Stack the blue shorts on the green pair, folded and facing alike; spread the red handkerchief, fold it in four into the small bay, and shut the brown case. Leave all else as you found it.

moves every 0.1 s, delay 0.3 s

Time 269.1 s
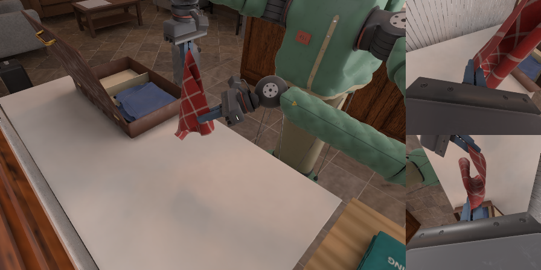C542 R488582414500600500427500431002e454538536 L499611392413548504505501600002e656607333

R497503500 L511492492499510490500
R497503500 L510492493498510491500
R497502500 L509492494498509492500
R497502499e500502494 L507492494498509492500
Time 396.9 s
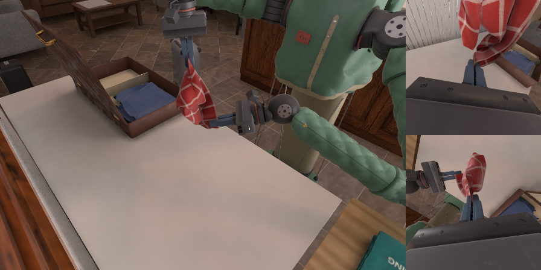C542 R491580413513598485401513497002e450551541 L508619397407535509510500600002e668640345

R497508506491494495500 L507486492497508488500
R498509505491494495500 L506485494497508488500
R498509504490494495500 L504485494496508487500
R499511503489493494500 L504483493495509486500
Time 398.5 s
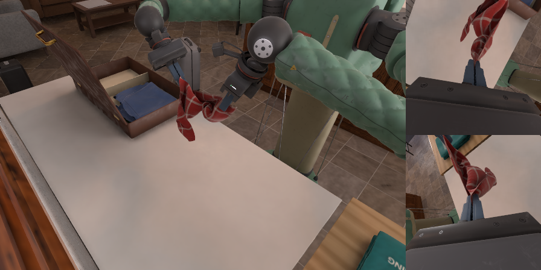C542 R486600417551567446416523450002e450586571 L515594385470593520556500583002e640585332

R510509491489496498500 L501478500488507487500e474453508
R512509490490496498500 L501477501489506487500e476447510
R512509490491497499500 L501479502489506488500e478449512
R511508491491497499500 L500480502490505489500e479451514
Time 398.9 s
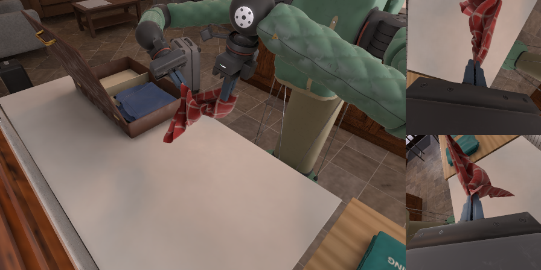C542 R489604414557556439421518442002e451594572 L515586385489599506565502576002e629569334

R509507493492497499500 L500484501491504490500e482458514
R507508495493498499500 L501487501492503492500e484467513
R505507497494498500513 L501490500494502494500e487475511
R503506500495498501500 L502493500495501495500e489480510
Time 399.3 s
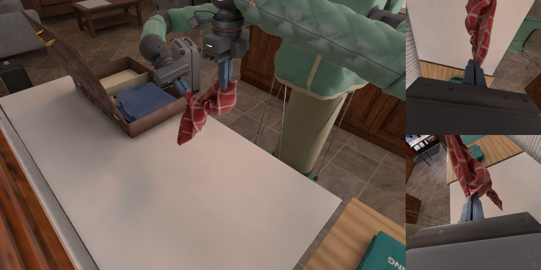C542 R493608410561545435424511436002e452602571 L514578386507599492571501570002e622547339

R501504502497499501530 L502494499496500496500e490483509
R499501504497499500500 L502498500496500497500e491486508
R498502505497499500509 L502498501496500497500e491487508
R497504506497499500500 L502498501497500498500e492488508
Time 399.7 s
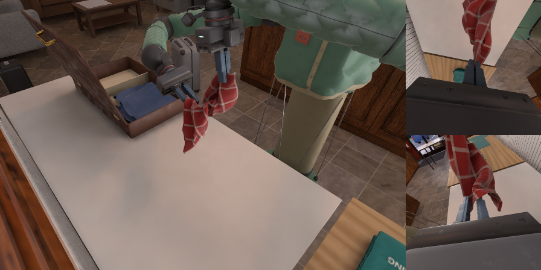C542 R494611410563538433426506433025e453607572 L514575386516597483573500569002e619537343

R496502507496499499500 L501498500498500498500e493489507
R494504509496499499500 L502498500498500498500e493489507
R493506511496500498500 Le493489507
R491507514496500498500 L502499500499500499500e494489507
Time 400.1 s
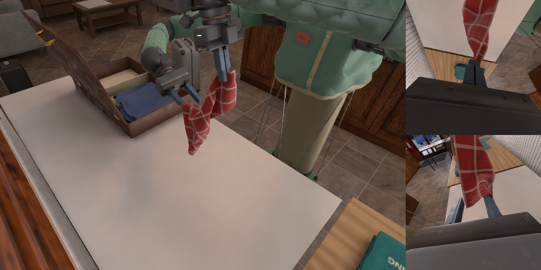C542 R493612412564535432427503432045e455610575 L514575386520595478573501569002e618530346

R489508516496499498491 L502499500499500499500e494490507
R486509518495499498500 Le494491507
R485510519495500498500 Le494492506
R491505512
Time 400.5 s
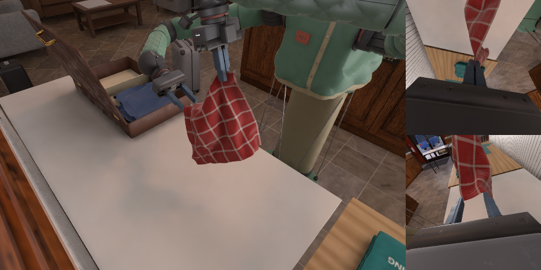C542 R489615417566529431427501432045e457614581 L514575386523594476572500569002e618523348

R497501505 L502498500500500500500
L502499499
hold
hold
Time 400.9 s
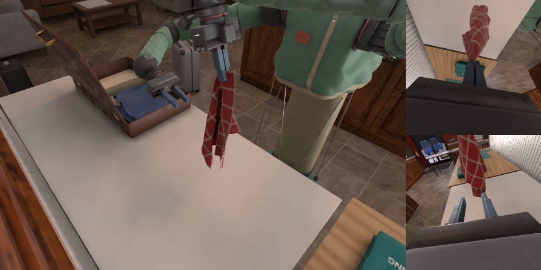C542 R483619423567524429427499431036e459616587 L514575386523594475572500569002e619520349

hold
hold
R502498500
R502498499
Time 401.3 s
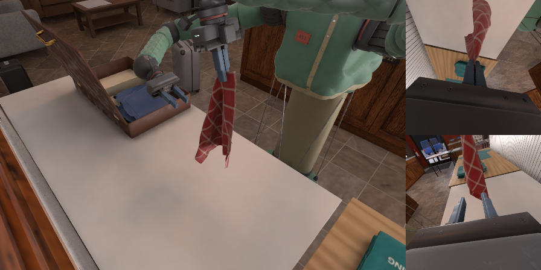C542 R483619423567524429427500431036e459616587 L514575386523594476572500569002e618520350

R503498497 L503498500
hold
hold
L502499500
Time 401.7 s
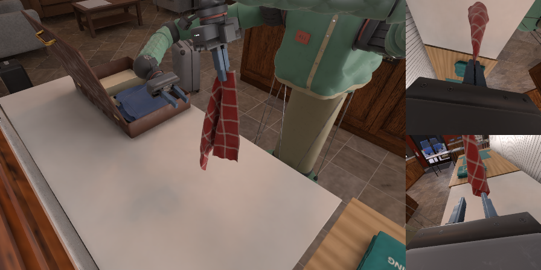C542 R483619423566524429427499431036e459616587 L514575386523594475572500569002e618520350

hold
hold
hold
hold
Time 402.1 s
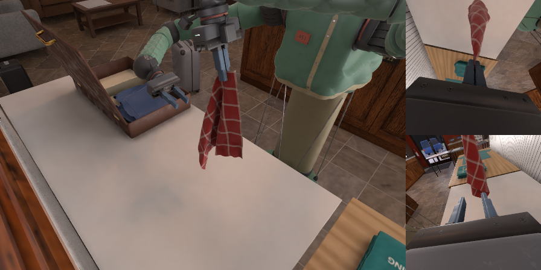C542 R484619422567524429427499431036e459616586 L514575386523594476572500569002e619520349

hold
hold
hold
hold
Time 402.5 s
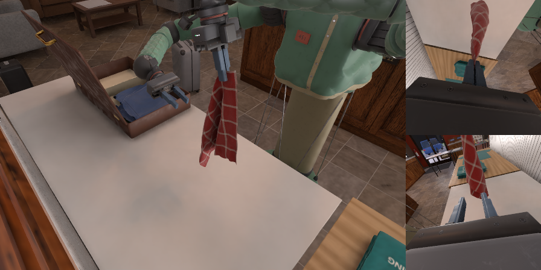C542 R484619422567524429427500431036e459616586 L514575386523594476572500569002e619520349

hold
hold
hold
hold
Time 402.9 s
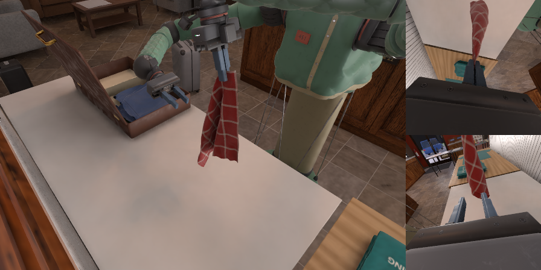C542 R484619422567524429427500431036e459616586 L514575386523594476572500569002e619520349

hold
hold
hold
hold
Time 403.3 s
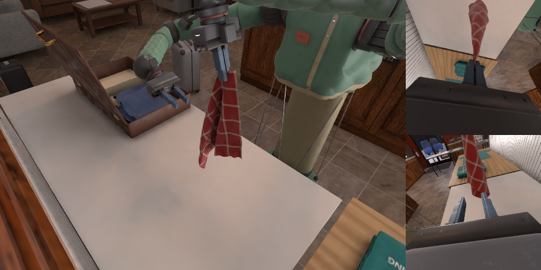C542 R484619422567524429427500431036e459616586 L514575386523594476572500569002e619520349

hold
hold
hold
hold
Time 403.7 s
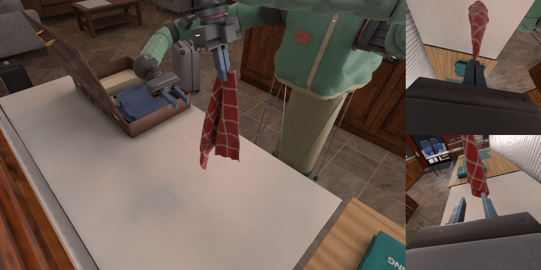C542 R484619422567524429427500431036e459616586 L514575386523594476572500569002e619520349

hold
hold
hold
hold
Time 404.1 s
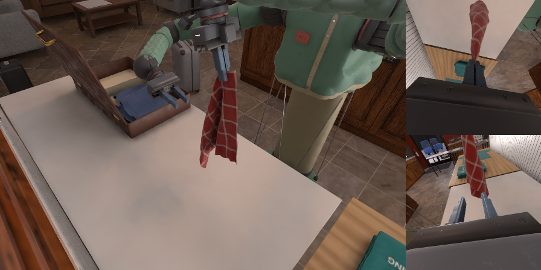C542 R484619422567524429427500431036e459616586 L514575386523594476572500569002e619520349

hold
hold
hold
hold
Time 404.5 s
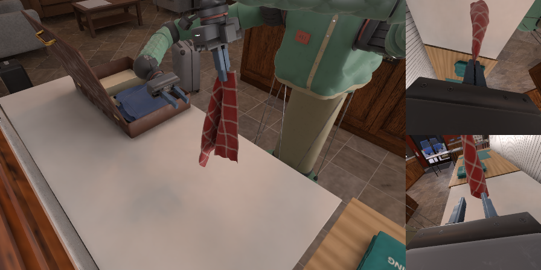C542 R484619422567524429427500431036e459616586 L514575386523594476572500569002e619520349

hold
hold
hold
hold
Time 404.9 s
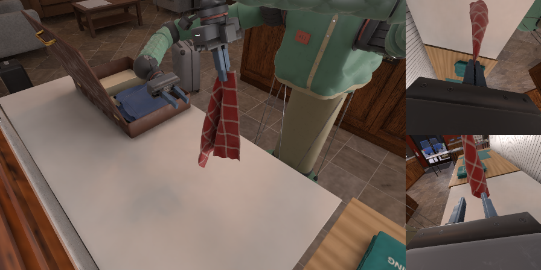C542 R484619422567524429427500431036e459616586 L514575386523594476572500569002e619520349

hold
hold
hold
hold
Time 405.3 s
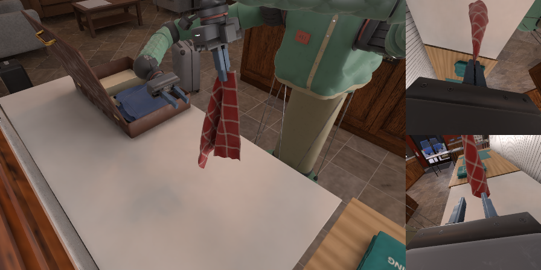C542 R484619422567524429427500431036e459616586 L514575386523594476572500569002e619520349

hold
hold
hold
hold
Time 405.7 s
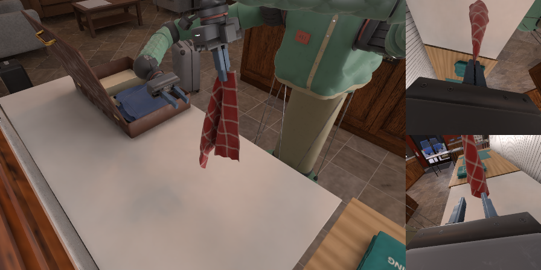C542 R484619422567524429427500431036e459616586 L514575386523594476572500569002e619520349

hold
hold
hold
hold
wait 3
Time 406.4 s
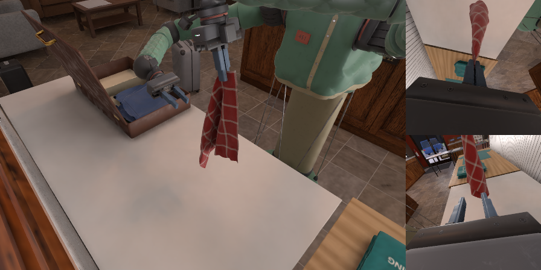C542 R484619422567524429427500431036e459616586 L514575386523594476572500569002e619520349

hold
hold
hold
hold
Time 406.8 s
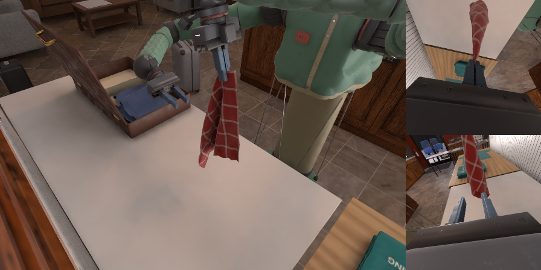C542 R484619422567524429427500431036e459616586 L514575386523594476572500569002e619520349

hold
R506499501500505500500 L500498500497507498500e492486511
R510499501500511501500 L498498499494514496500e490469521
R512498502500514501500 L498496501492517496500e489464525
R512498502500514501500 L498496501492517496500e489472522
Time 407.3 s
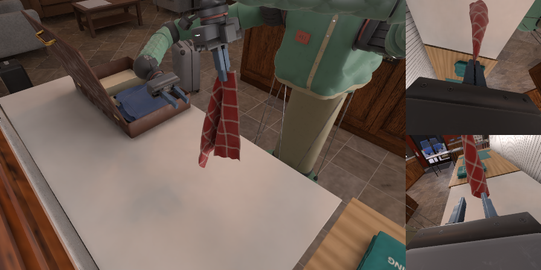C542 R484619422565524428426500433036e459616588 L514575386523594474575500567002e618518351

R513499500500514501500 L498497498491517496500e488483517
R513499498500513500500 L497499496491516496500
R513499498500513500500 L497499496492515496500
R512499498500512500500 L497499497492514496500
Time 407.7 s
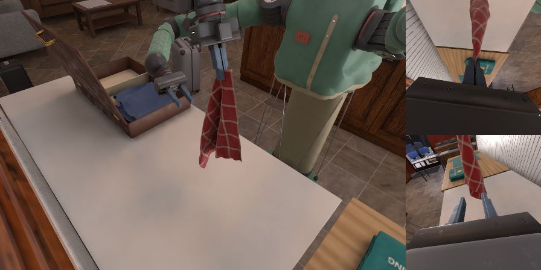C542 R488619423551525418415499447036e460610595 L513574386522589460587501549002e616504360

R511498499499511500500 L498498499493512497500
R510498500499508500500 L500498501494510499500e492497506
R509498500500507500500 L500498500495509499500
R510498499500506500500e497496496 L499498500495508499500
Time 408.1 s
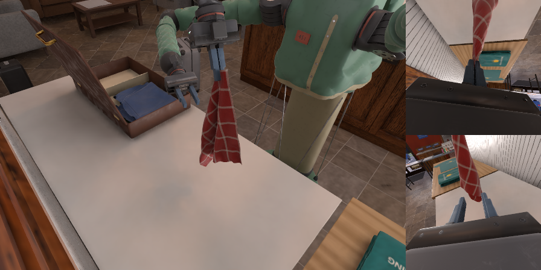C542 R492619422536524410407499463036e459601597 L511575384517582445596500530002e614502362

R510499498500507499500e501515496 L499499499496507499500
R511500498500507499500e504527496 L499499499495508500500
R510499498499507499500e506532496 L499498499495508500500
R512498498499508499500e508537495 L499498499494510500500
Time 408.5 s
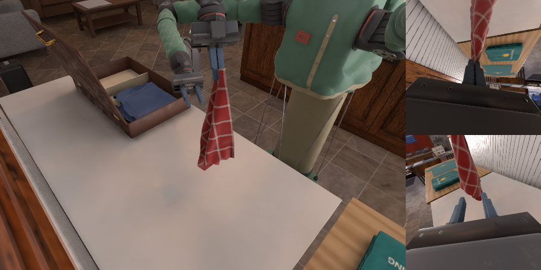C542 R495619422527523406404499472036e458599597 L510574385511578438598500518002e614500364

R513498498499510499497e510543492 L498499499492511500500
R515498497499512499500e512547489 L497499499491512501500
R515499496499512499500e513548485 L497499499490512501500
R515499496499512500500 L497498499489512502500
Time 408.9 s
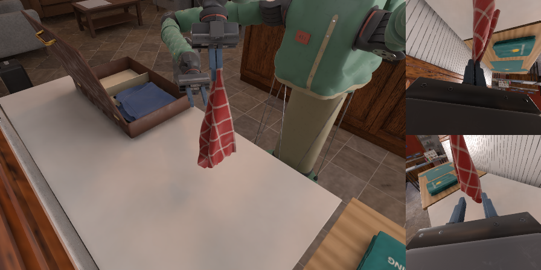C542 R499619421516522404401501483036e462614596 L508574384503572431600500505002e615498365

R515499495499512500500 L497499499488512502500
R515499495500513500500 L497498499487511502500
R516499495500513501500 L497498499487511503500
R516499494500513501500 L498499499486510503500
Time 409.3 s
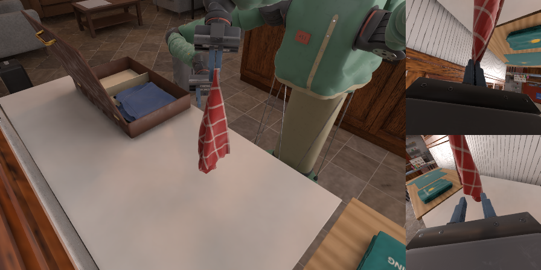C542 R505619420500521402400501500033e468633590 L507575383489561421599502488002e615495367

R516498494500512501500 L498498499486509504500
R516498494500512501500 L498499499485509504500
R516498494500512501500 L498499499485509505500e489496510
R511499495500508501500 L500498500490506504500
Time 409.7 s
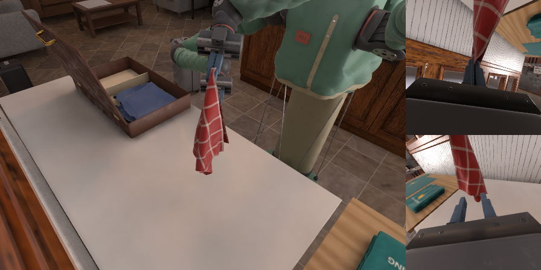C542 R511619418480521404402501520033e474650577 L504574383473542413596501471002e614493370

hold
R502499500500501500500
hold
L501499500
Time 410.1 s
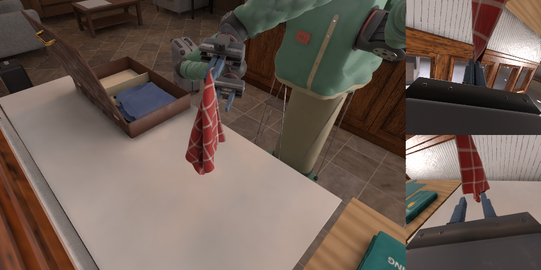C542 R515619416469521407405500532033e479659567 L504574383464527411593501463002e612490373

hold
hold
hold
L502499499
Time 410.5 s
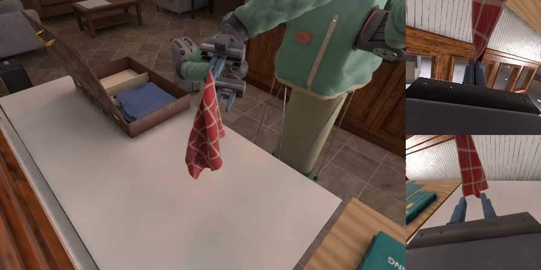C542 R515619416469521407405500532033e479659567 L504574383464528411593501463002e612491373

hold
hold
hold
hold
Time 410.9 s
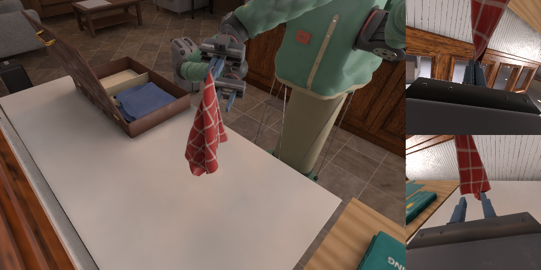C542 R515619416469521407405500532033e479659567 L504575382464528411593501463002e612491373

hold
hold
hold
hold
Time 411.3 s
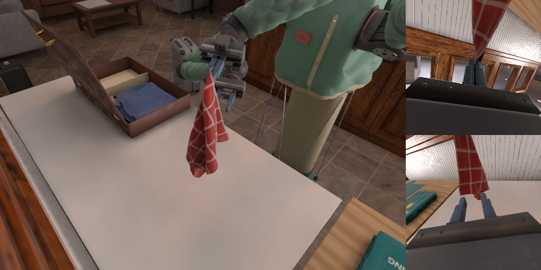C542 R515619416469521407405500532033e479659567 L504575382464528411593501463002e612491373

hold
hold
hold
hold
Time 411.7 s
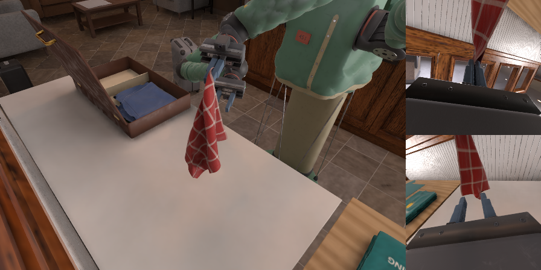C542 R515619416469521407405500532033e479659567 L504575382464528411593501463002e612491373

hold
hold
hold
hold
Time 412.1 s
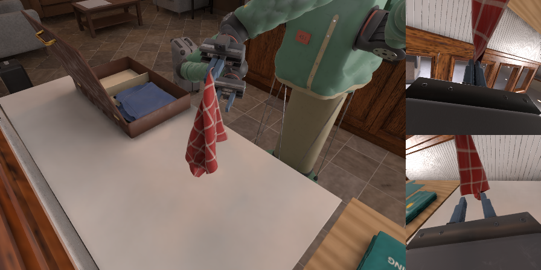C542 R515619416469521407405500532033e479659567 L504575382464528411593501463002e612491373

hold
hold
hold
hold
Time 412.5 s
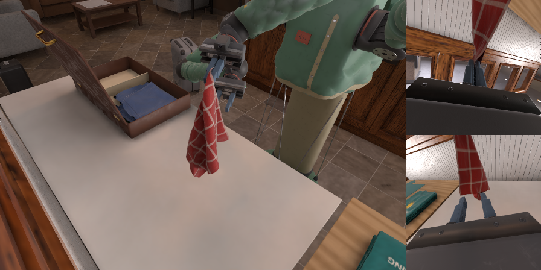C542 R515619416469521407405500532033e479659567 L504575382464528411593501463002e612491373

hold
hold
Re495494501
Re487483502
Re481475502
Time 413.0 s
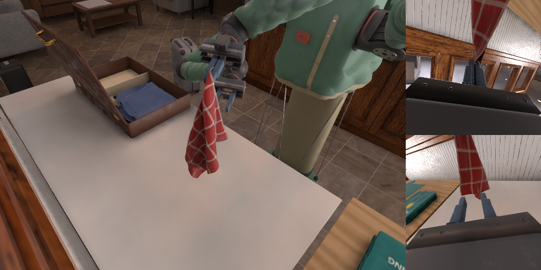C542 R515619416469521407405500532033e479659567 L504575382464528411593501463002e612491373

Re479471502
Re480471501
Re480470501
Re482470500
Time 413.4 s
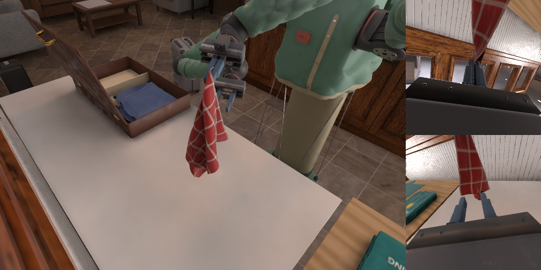C542 R515619416469521407405500532033e473651567 L504575382464528411593501463002e612491373

Re483471500
Re484471500
Re485472499
Re486471498
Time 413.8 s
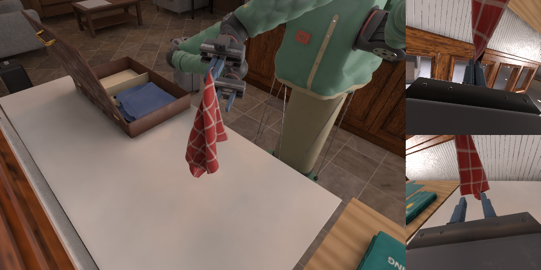C542 R515619416469520407405500532033e465639567 L504575382464528411593501463002e612491373

Re487472498
Re488474498
hold
hold
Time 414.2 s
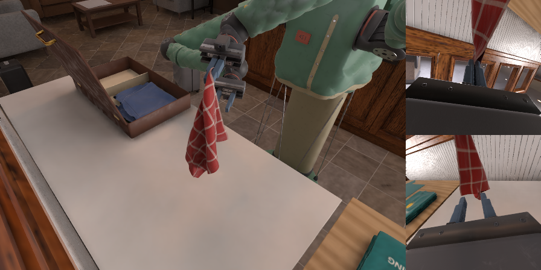C542 R515619416469520407405500532033e460627566 L503575382464528411593501463002e612491373

hold
L502498500500499500500
R503497500500502500500 L502497500503494499500
R503496500501503500500 L503496500506490499500
R504495500501504500500 L504496500507487499500
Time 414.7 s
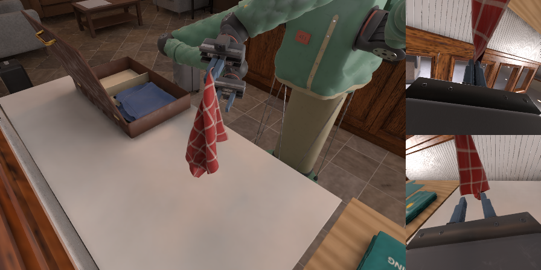C542 R515619416469521407405500532033e458624566 L504574382465528411593501464002e612491373

R504495499501504500500 L505495500506486499500
R504495499501504499500 L505495501505485499500
R504495500502504499497e499499487 L504495501505485500500
R504495500501505500500e499499486 L504495501504485500500e482506507
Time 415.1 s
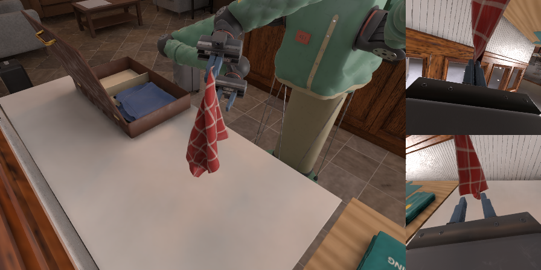C542 R516618416465522409407500536033e458625561 L504574382478535409597502478002e609492373

R504495499501505500500e500501486 L505494501503485499500e482498516
R504495499501504500500 L505493502501484499500e480490525
R504495500501504500500 L505493502500484499500e480488529
R504495500501504500500 L504493502500485499500e479487531
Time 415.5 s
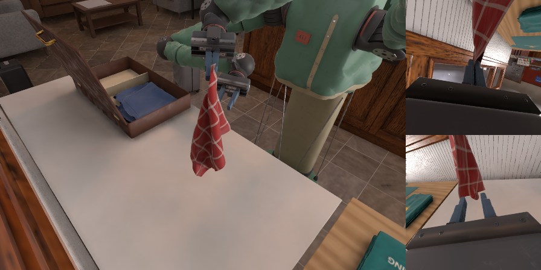C542 R517616416459524412409500542030e458626555 L505572383499541409600501499002e604492377

R504495500500505500500 L505493501499485499500e479489531
R504494499500505500500 L505493501498484499500e478496526
R504495499501504500500 L505493501497485499500e478499525
R504495499501504500500 L504493501496485498500e477497531
